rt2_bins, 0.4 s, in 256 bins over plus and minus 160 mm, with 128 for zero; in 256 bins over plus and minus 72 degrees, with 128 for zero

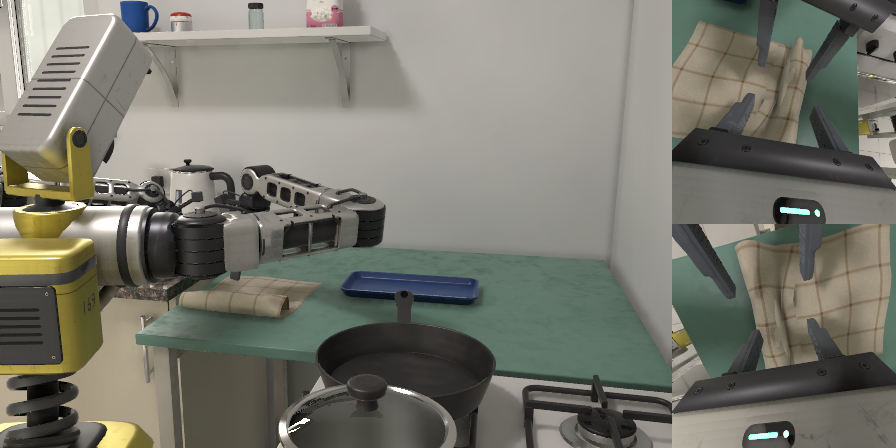R 442 -227 92, 17 22 -96, 96 -28 10, 63. L 458 -157 94, -20 -68 -70, -96 28 0, 78. Base. Camera -898 -419 484, 98 -1 -21, -1 -100 -1

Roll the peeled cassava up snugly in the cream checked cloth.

0 126 133 128 127 128 128 75 128 128 128 128 128 128 74 128 128 128
